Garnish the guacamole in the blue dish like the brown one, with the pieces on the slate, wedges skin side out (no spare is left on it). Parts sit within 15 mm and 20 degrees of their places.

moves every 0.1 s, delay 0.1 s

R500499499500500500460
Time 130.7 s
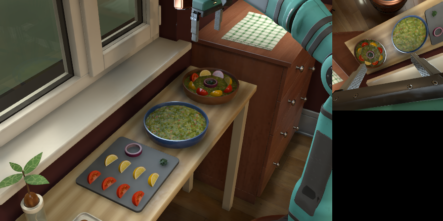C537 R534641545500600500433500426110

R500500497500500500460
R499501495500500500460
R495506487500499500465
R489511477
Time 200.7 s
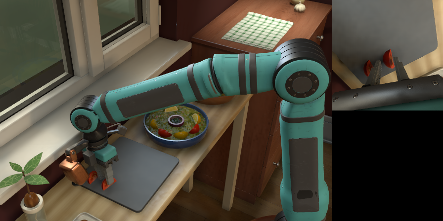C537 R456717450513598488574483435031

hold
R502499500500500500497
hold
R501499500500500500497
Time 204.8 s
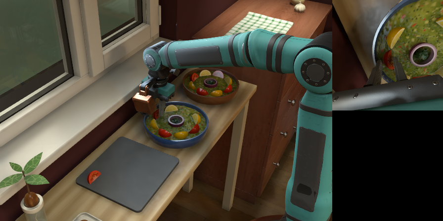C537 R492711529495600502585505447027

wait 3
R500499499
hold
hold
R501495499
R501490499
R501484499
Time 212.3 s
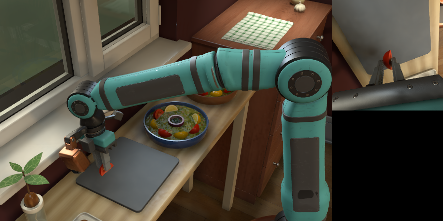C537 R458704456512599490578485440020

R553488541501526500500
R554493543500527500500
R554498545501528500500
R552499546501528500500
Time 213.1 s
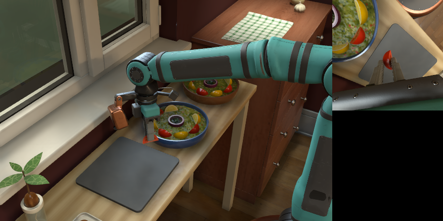C537 R493701489503599486522485404020

R541499554501527500500
R540499556502528500500
R537499557502528499500
R536500558502528499500
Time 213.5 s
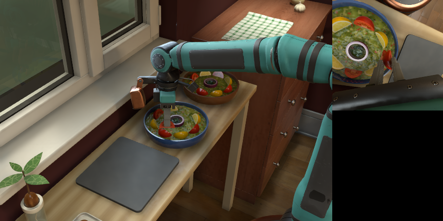C537 R505701505498599486494486401020

R533501559501527499500
R532502560501527499500
R529507557501526499500
R526512552502524499500
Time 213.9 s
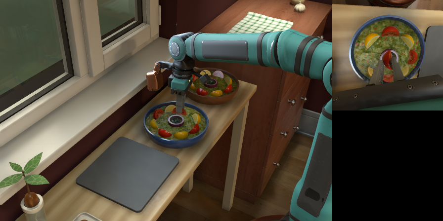C537 R517702527495599488460487409020

R519518539501518500500
R512520526501511500500
R506519513501505500500
R502516505
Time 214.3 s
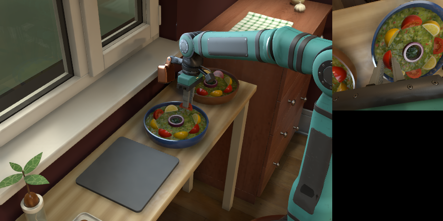C537 R521709536493599489448487416020

R501511501
R500507499
hold
hold
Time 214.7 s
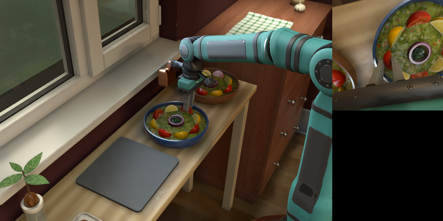C537 R521712536493599490448488416020

hold
R501499500
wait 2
R500499499500500500506
hold
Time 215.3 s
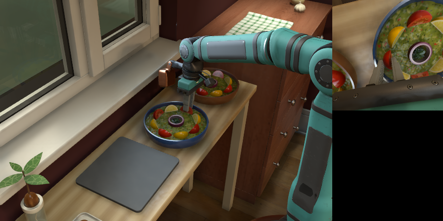C537 R521712536493599490448488415023

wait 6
R500499499
hold
hold
R500494499
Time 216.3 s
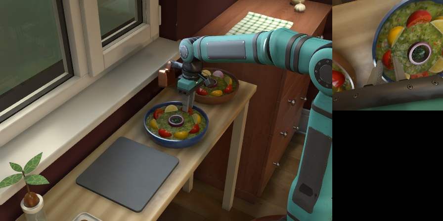C537 R521712536493599490448488415026

R501489498
R501480498
R501473497
R504466494
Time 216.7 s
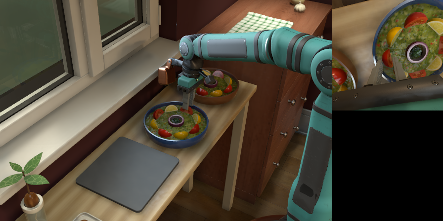C537 R521706536493599490448488415026

R507462488501500499540
R514464478501500499540
R519468470502500499540
R522474465502500499540
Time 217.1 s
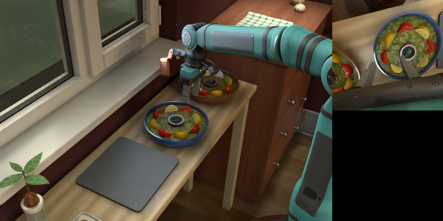C537 R524695530494599491448489415066

R524476462503500498540
R524478462503500498524
R525477461
R525478461502500499500
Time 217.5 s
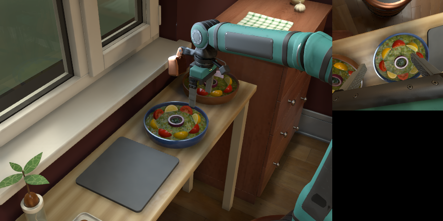C537 R532688518496600494448493415110

R524478461502500498500
R524478461502500498500
R524478462502500498500
R525478462502500498500
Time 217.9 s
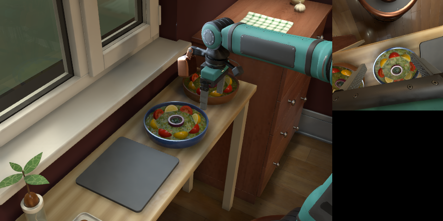C537 R541680503498600497448497415110

R525478462502500499500
R523479465502500499500
R520482469502500499500
R514487478
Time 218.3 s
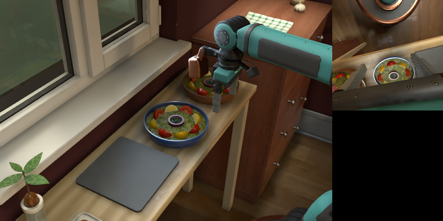C537 R549673492499600500448500415110

R509492486
R504496494
hold
hold
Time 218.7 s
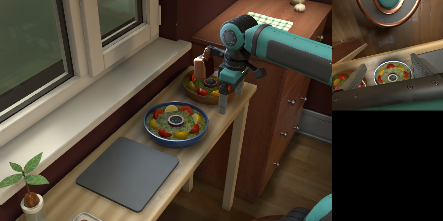C537 R550672489500600500448500415110

hold
hold
hold
hold
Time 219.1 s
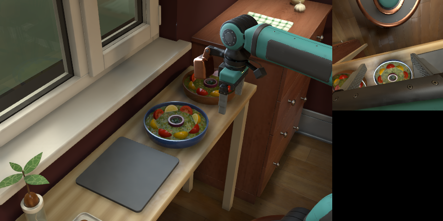C537 R550672489500600500448500415110

hold
hold
hold
hold
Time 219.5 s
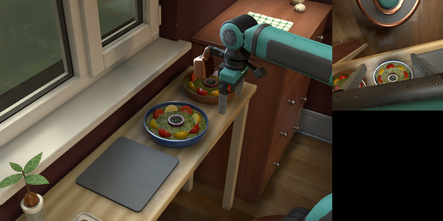C537 R550672489500600500448500415110

done
